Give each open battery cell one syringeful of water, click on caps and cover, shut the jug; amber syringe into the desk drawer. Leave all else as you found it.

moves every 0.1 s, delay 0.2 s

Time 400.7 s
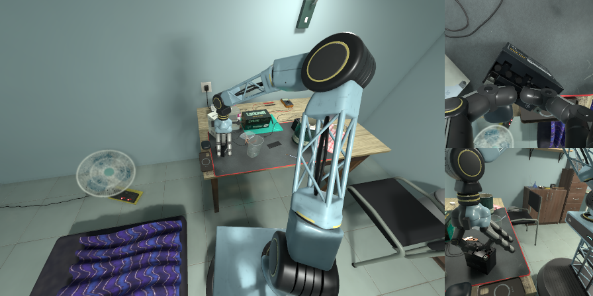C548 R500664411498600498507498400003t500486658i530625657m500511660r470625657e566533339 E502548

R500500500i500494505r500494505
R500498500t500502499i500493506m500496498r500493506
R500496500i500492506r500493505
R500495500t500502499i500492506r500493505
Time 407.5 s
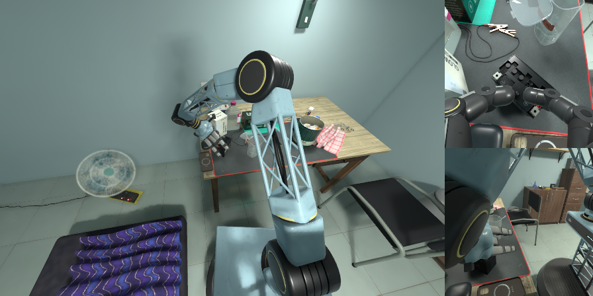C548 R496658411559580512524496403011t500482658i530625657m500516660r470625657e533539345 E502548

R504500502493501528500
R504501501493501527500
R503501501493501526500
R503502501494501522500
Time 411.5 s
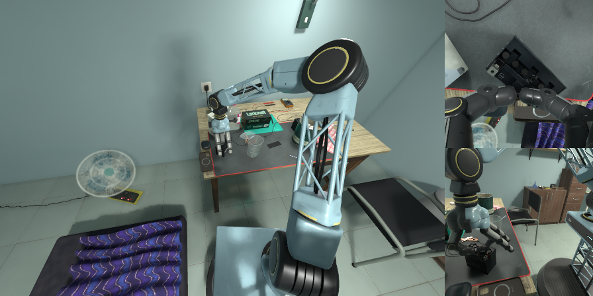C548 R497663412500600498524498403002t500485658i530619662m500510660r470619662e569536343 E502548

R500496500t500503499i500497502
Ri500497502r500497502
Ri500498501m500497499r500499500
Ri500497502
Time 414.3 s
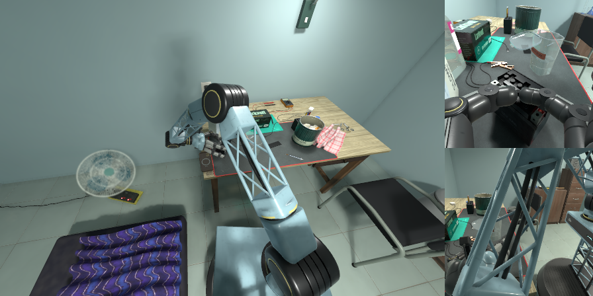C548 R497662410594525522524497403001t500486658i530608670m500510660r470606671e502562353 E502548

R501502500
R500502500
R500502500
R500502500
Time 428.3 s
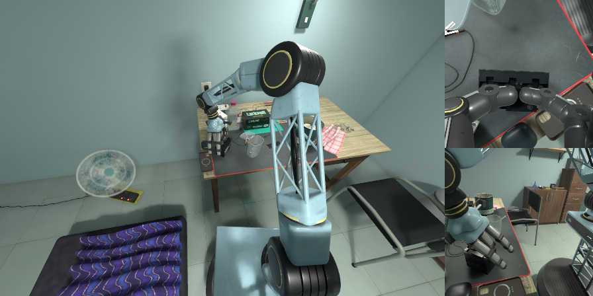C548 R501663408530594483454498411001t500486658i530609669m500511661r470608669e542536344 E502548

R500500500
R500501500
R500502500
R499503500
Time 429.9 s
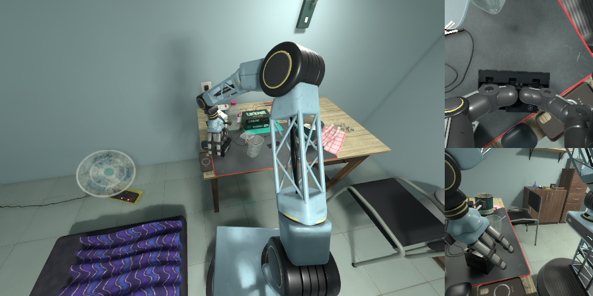C548 R501663408530594483454498411001t500486658i530609669m500511661r470608669e542536344 E502548

R503499499505500510500
R503499499506500512500
R502500499506500512500
R501500499506500513500
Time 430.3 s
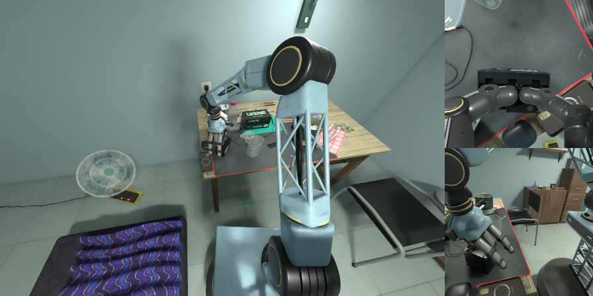C548 R502664408520597488454498411001t500486658i530609669m500511661r470608669e548532340 E502548

R502500499506500513500
R501499499504500509500
R501500500
hold
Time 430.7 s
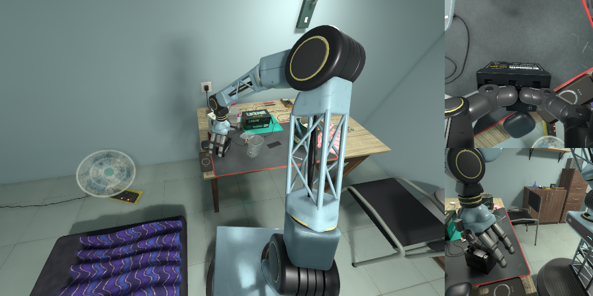C548 R502664408504600496455498411001t500486658i530609669m500511661r470608669e555528335 E502548

Rt500502499m500495497r500499501
hold
hold
Rt500500499m500498499
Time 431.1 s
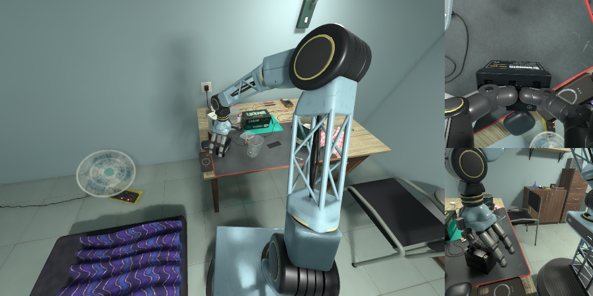C548 R502664408504600496455498411000t500487658i530609669m500510660r470608669e556528335 E502548

Rt500499501m500501501r500501499
Rt500498501
Rt500498501m500502500
Rt500497500m500502500
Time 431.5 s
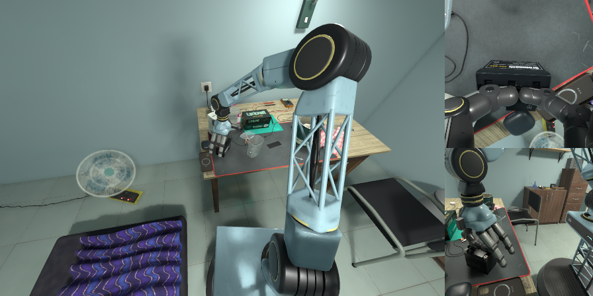C548 R502664408504600496455498411001t500487658i530609669m500511661r470608669e556528335 E502548

Rt500497500i500501499m500503500r500501499
Rt500495500i500508494m500505500r500508495
Rt500497500i500512491m500504499r500511492
Ri500511492r500511492
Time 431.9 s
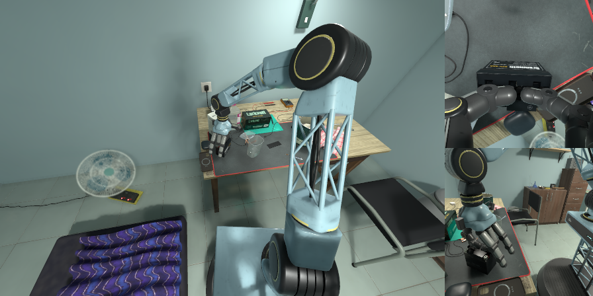C548 R502664408504600496455498411007t500483658i530610668m500514661r470611667e556528335 E502548

Ri500508494r500508493
Ri500505496r500505496
Ri500503497r500503497
Ri500502498
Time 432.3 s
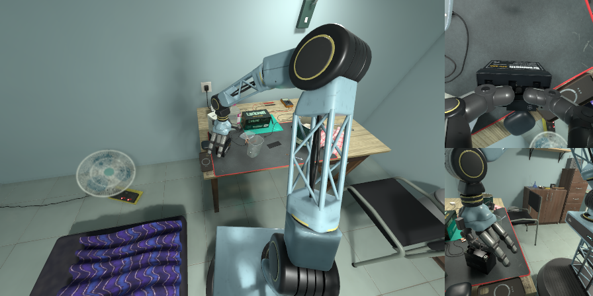C548 R502664408504600496455498411011t500482658i530622659m500516660r470622659e556528335 E502548

Rr500501499
hold
R499499499
R499496497499500502500
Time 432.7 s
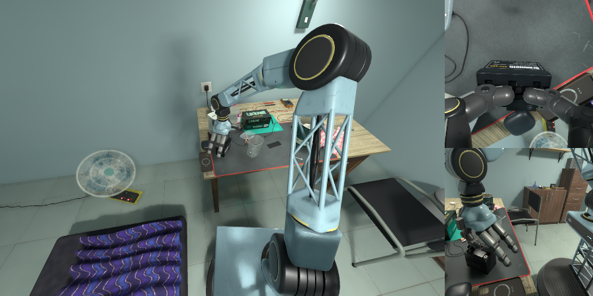C548 R502664408504600496455498411012t500481658i530624657m500516660r470624657e556528335 E502548

R498494494497500504500
R498495492496501506500
R497498491495501507500
R497500493496500505500
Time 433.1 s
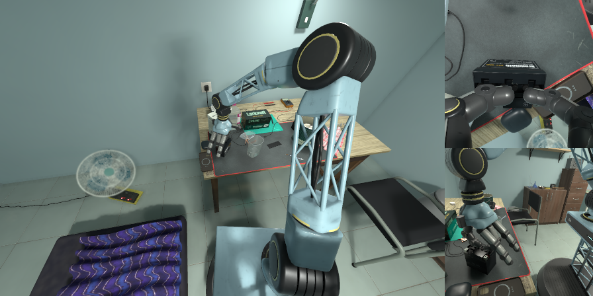C548 R501662406499600493454493411012t500481658i530624657m500516660r470624657e558527334 E502548

R500502498
R499504500
R500504500
R500505500
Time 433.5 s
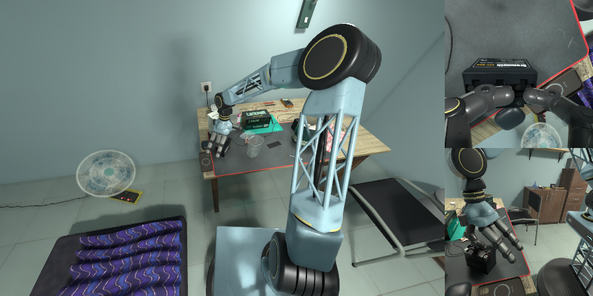C548 R500663404495599489455488412012t500481658i530624657m500516660r470624657e561528335 E502548

R500506500
R500508500
R500509499t500499501
hold
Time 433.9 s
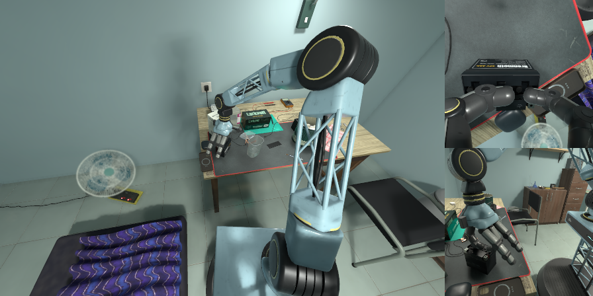C548 R500664405495599490455488412011t500482656i530624657m500516660r470624657e561529336 E502548

hold
Rt500497504
hold
Rt500496505
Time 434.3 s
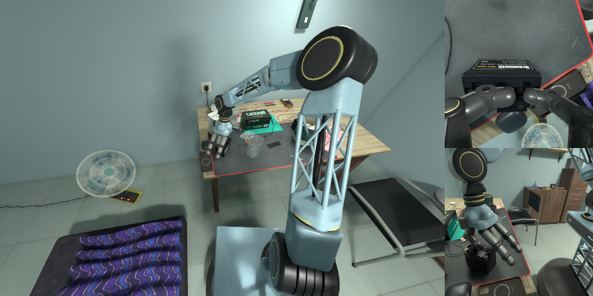C548 R500665405495599490455489411010t500483655i530624657m500516660r470624657e561529336 E502548

Rt500496506
Rt500495506
Rt500495506
Rt500495506
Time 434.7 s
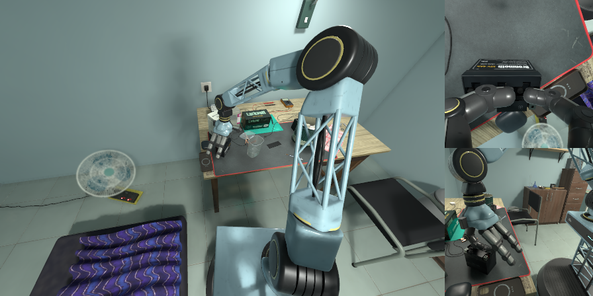C548 R500664405495599490455489411010t500483656i530624657m500516660r470624657e561529336 E502548

R500505498t500492506m500503500
R500497498t500487506m500506500
R502487499t500482506m500509500
R508475502499501501500t500478505m500511500
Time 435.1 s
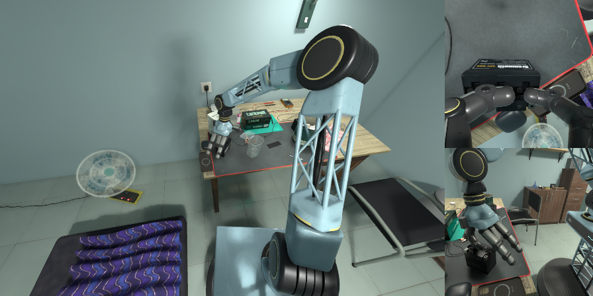C548 R500664404495599490455489411016t500480658i530624657m500519660r470624657e561529335 E502548

R516467504500504500500t500488499m500510500
R529465507500513500500t500497496
R539468509500523499500t500503496
R548473510500531499500
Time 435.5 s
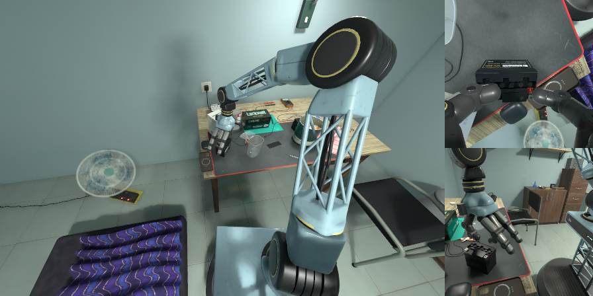C548 R506652406494599491448489415045t500463660i530624657m500531660r470624657e564524328 E502548

R549479510500535499500
R549486510501537499500
R549490511501537498500
R548494510500536498500
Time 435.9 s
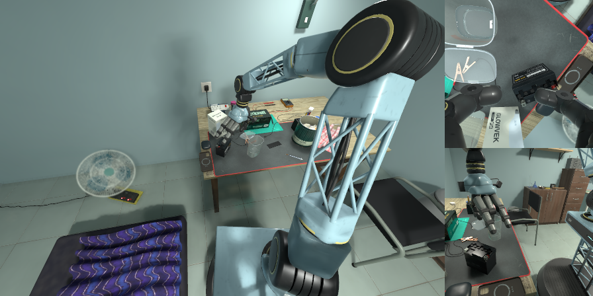C548 R526643410491599495415490448043t500465658i530624657m500532660r470624657e566518318 E502548

R548497510500536498500
R548500510500536498500
R547502509500536498500
R546506510500536498500
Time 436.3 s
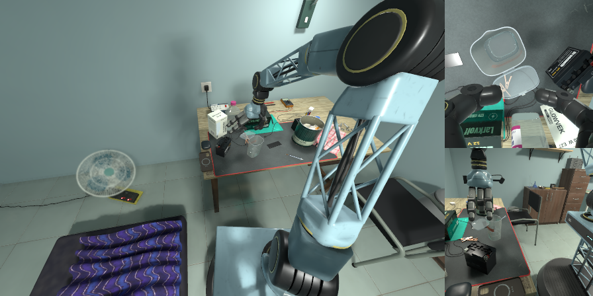C548 R545641414492600499400492497043t500466658i530624657m500532660r470624657e568516315 E502548

R546510510500536498500
R545514510499536498500
R545518509499536498500
R544524509499536498500
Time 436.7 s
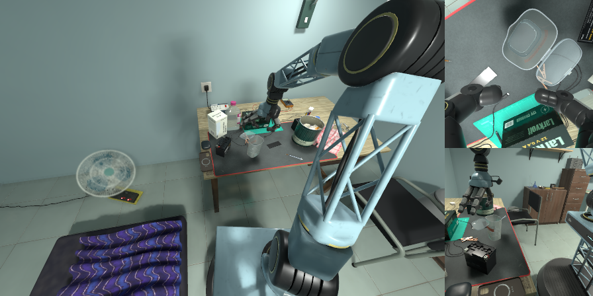C548 R564645418494600501412494547043t500466658i530624657m500532660r470624657e570518317 E502548

R542531509499535498500
R539542509499533498500
R534549507500529498500
R523550504500519499500
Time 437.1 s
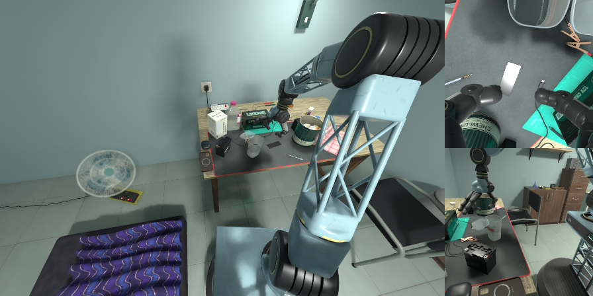C548 R581658422497600501446497584043t500466658i530624657m500532660r470624657e572523326 E502548

R514544502500510499500
R507535501
R503524501
R501512500
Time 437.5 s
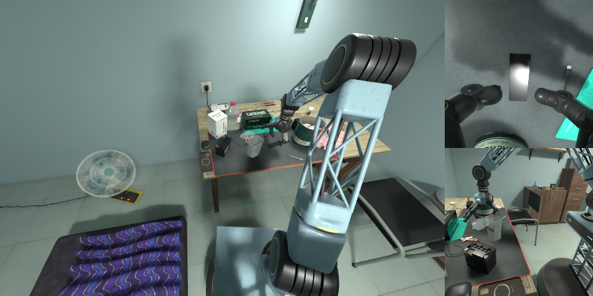C548 R589676423498600501463499593043t500466658i530624657m500532660r470624657e575531335 E502548

R500504500
hold
hold
R500501500t500502500
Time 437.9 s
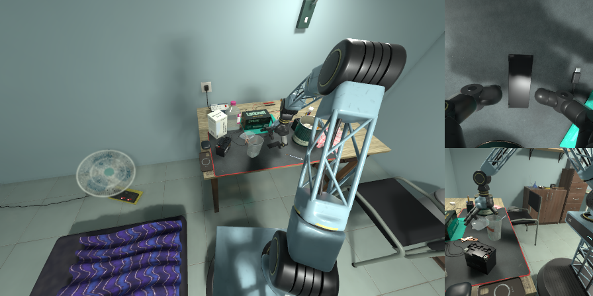C548 R589679423499600501463498593043t500466658i530624657m500532660r470624657e575533337 E502548

R500505500501500500500t500503499m500498499r500500501
R500510501t500504499i500496504m500496499r500496504
R501512501501499500500t500501500i500501500m500499500r500500501
R501511501501499499500r500501499
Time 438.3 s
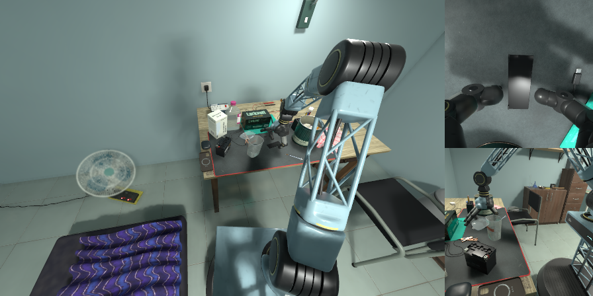C548 R589681424499600502463498593039t500468657i530624658m500530659r470624658e575533338 E502548

hold
R500502500
R500500500r500503497
hold
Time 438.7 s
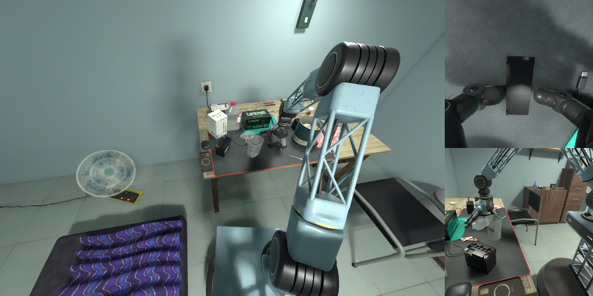C548 R589684424499600503462497592039t500468658i530623658m500530660r470622659e576535339 E502548

hold
R500501500
R500502500
R500503500
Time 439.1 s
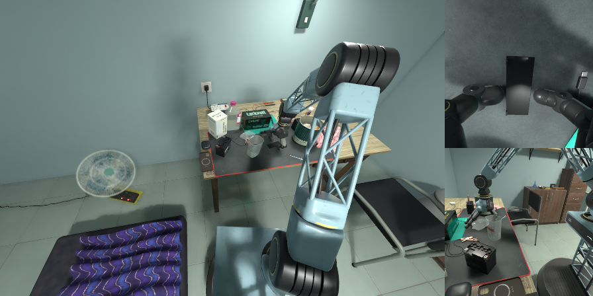C548 R589684424499600503462497592039t500468658i530623658m500530660r470622659e576535339 E502548

R500504500
R500504500
R500504500
R500500500
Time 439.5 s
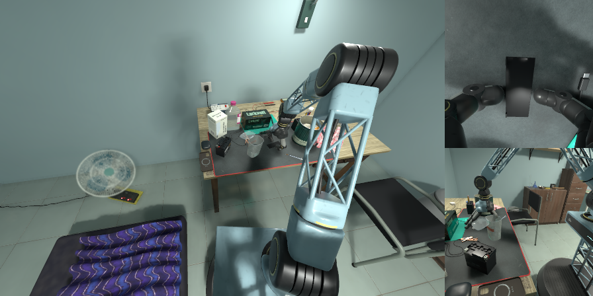C548 R589685424499600503462497592039t500468657i530623658m500530660r470622659e576535340 E502548

hold
Rt500499501
hold
hold
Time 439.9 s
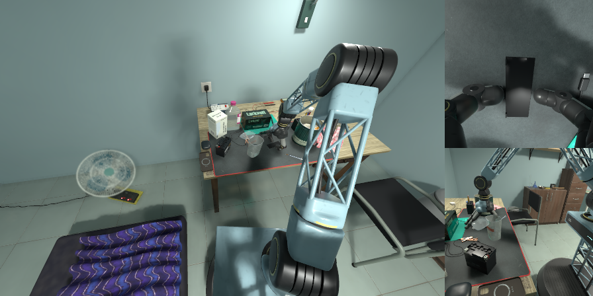C548 R589685424499600503462497592039t500468657i530623658m500530660r470622659e576535340 E502548

hold
R500500500500500501500t500503500m500497500r500503497
Rt500505500m500495500
hold
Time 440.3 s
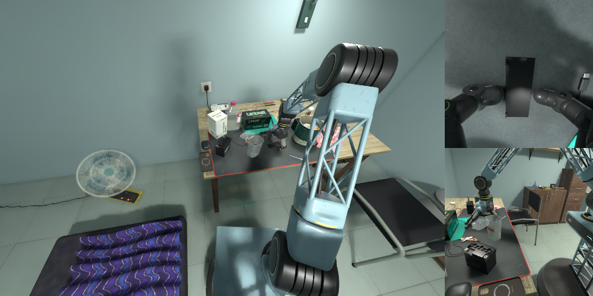C548 R589685424499600503462497592038t500468658i530623658m500530660r470622659e576535340 E502548

Rt500504500m500495500r500503497
Rm500495500
Rt500499500m500499500
Ri500500499m500497498r500503497
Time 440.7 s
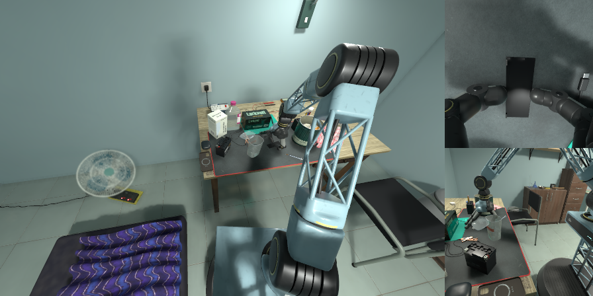C548 R589685424499600503462497592029t500472658i530623658m500525660r470621660e576535340 E502548

Rt500501499i500496503m500495498r500499501
R500501499i500494505m500496498r500496504
Rt500503499i500495504m500495499r500494505
Ri500497502r500494505
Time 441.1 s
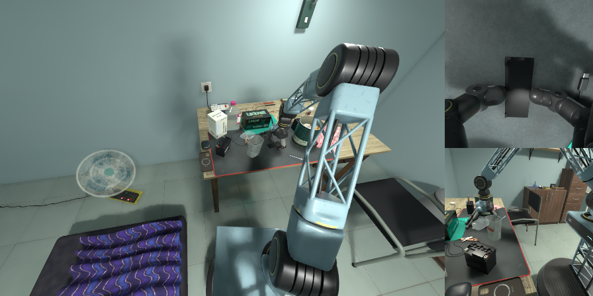C548 R589685424499600503462497592029t500472658i530616664m500524660r470619662e576535340 E502548

Ri500497502r500494504
Ri500497502m500495498r500496503
Rt500504499r500496503
Rr500495503
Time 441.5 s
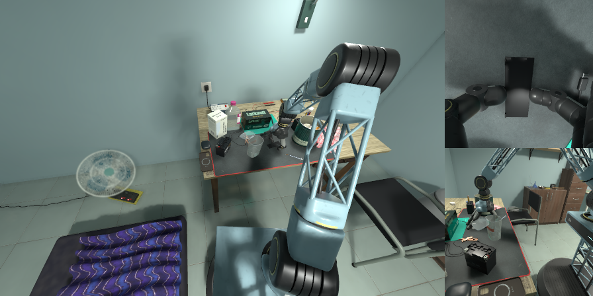C548 R589685424498600503462496592029t500472658i530613667m500524660r470613666e577535339 E502548

Rr500498502
hold
Rt500503499r500495503
R500500500500500500500
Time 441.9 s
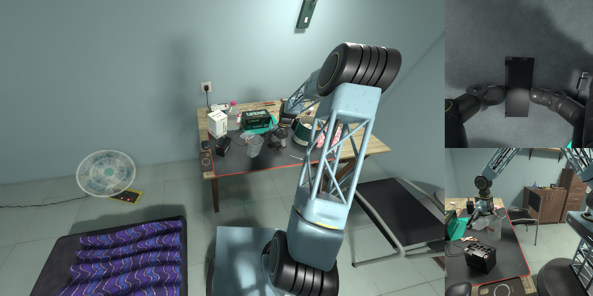C548 R589685424498600504462496592029t500472658i530612668m500524660r470612667e577535339 E502548

R500497500
R501492499498500499500r500494503
R499485500r500494503
R498478500r500495503
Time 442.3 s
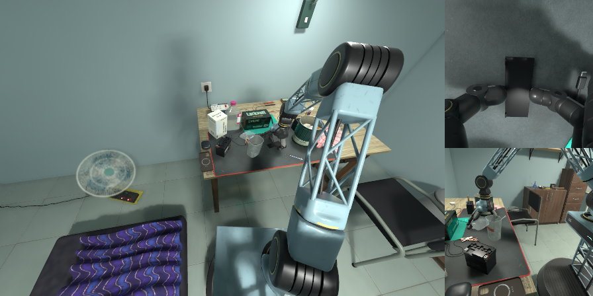C548 R589683424498600504462496592029t500472658i530608670m500524660r470607670e576534338 E502548

R497469499r500495503
R495460499
R490453500
R486451498500499500500
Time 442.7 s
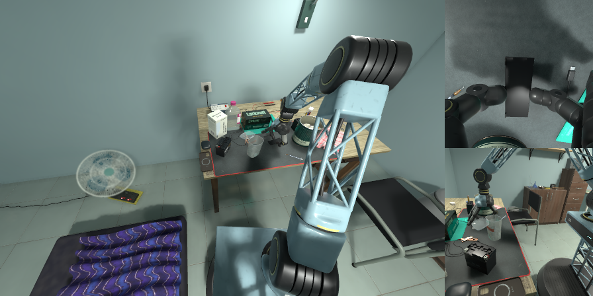C548 R588672424499600503462497592029t500472658i530607671m500524660r470601674e574529333 E502548

R480453497500496500500
R475455495499492500500
R468461494499485500500
R463467493499478500500
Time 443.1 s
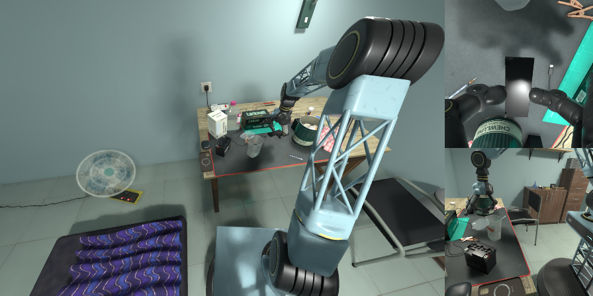C548 R580652422499600503457497590029t500472658i530607671m500524660r470600674e569521323 E502548

R457475492498471500500
R455481491498466500500
R455489491499464500500
R456494491499464500500
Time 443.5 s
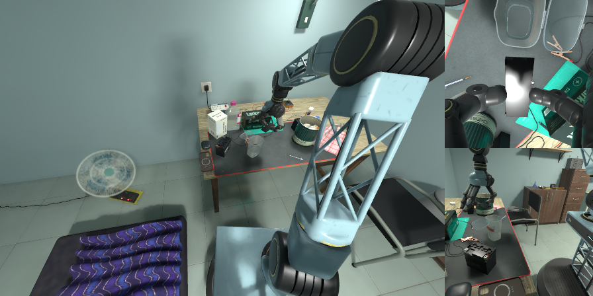C548 R564641419499600501426498568029t500472658i530607671m500524660r470600674e565517316 E502548

R456499491499465500500
R457503491499465500500
R458506491499465500500
R459508492499464500500
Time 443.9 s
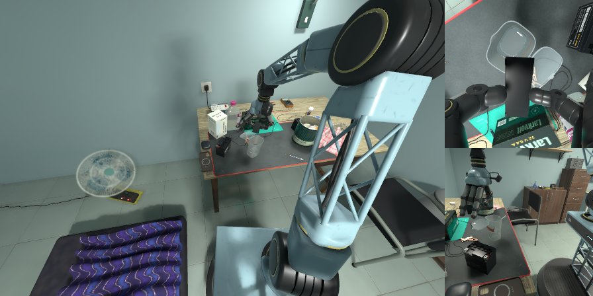C548 R546640415499600500403499523029t500472658i530607671m500524660r470600674e563515315 E502548

R459511492499464500500
R459513491500465500500
R460516491500465500500
R461517491500465501500
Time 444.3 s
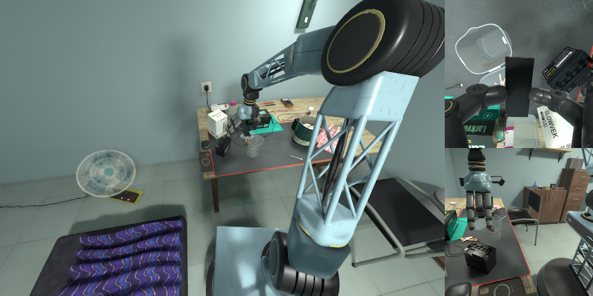C548 R529644412500600498404499472029t500472658i530607671m500524660r470600674e561517318 E502548

R462519492500465501500
R463521492500465500500
R465523492500467500500
R468525492500470501500
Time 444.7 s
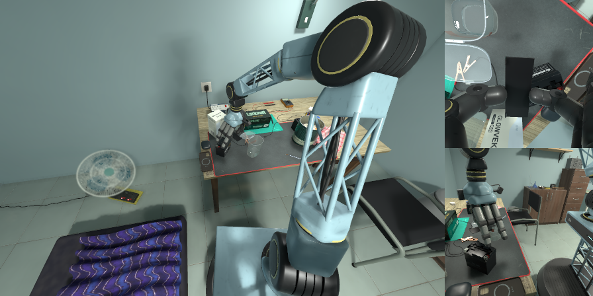C548 R513652409501600498429499429029t500472658i530607671m500524660r470600674e559520323 E502548

R477524495500480501500
R486520497501490500500
R494511498501497500500
R498504499
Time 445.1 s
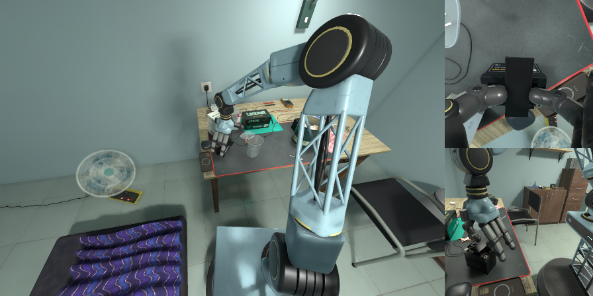C548 R504661406501600499454499411029t500472658i530607671m500524660r470600674e558525330 E502548

hold
hold
hold
R500500499
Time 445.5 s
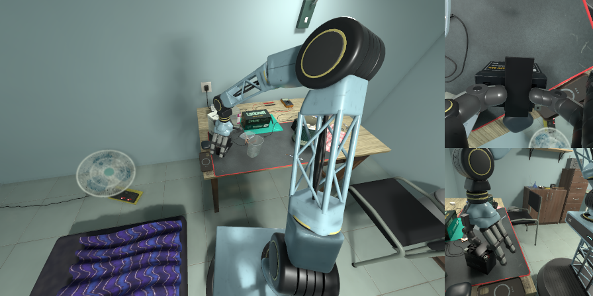C548 R503662406501600499454499411029t500472658i530607671m500524660r470600674e557525331 E502548

R500502499
R500503500
R501504500500499501500
R501504500
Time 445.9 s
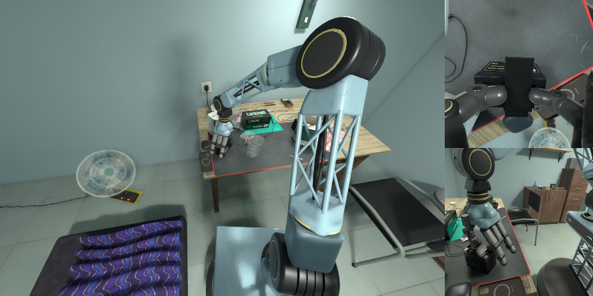C548 R503663406501600499454499411029t500472658i530607671m500524660r470600674e557525331 E502548

R500499500500500500500
hold
Rt500503499m500495498
hold
